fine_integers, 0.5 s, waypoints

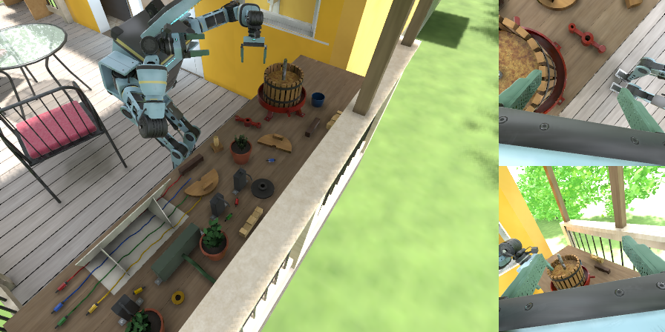R 446 -124 581, 78 62 -7, 62 -78 -5, 110. L 500 255 315, 14 -40 -90, -94 -33 0, 110. Base. Camera 1071 -1052 1168, -26 57 -78, 91 42 0
44647,-12441,58138,-19026,-6186,-17471,11000,50017,25524,31541,23197,-16405,5176,11000,0,0,0

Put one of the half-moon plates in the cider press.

44729,-12331,58119,-19043,-6189,-17467,11000,50081,25614,31485,23187,-16394,5178,11000,3381,7429,528
